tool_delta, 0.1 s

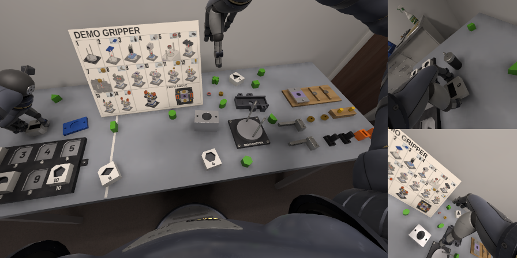R 50 218 388, 0 100 0, -15 0 99, 96, tips 15 -12 123, 21 106 124, 4 106 125, -13 107 122, -28 104 102. L -596 482 327, 0 100 0, 97 0 25, 47, tips 15 -15 124, 24 -77 126, 6 -77 125, -10 -40 64, -21 -39 58. Base. Camera 504, 0 84 55, 100 0 0

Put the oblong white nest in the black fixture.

R500500500 L499501490500500505484t502469492i499517496m499517495r500500497l501499497 B500500500
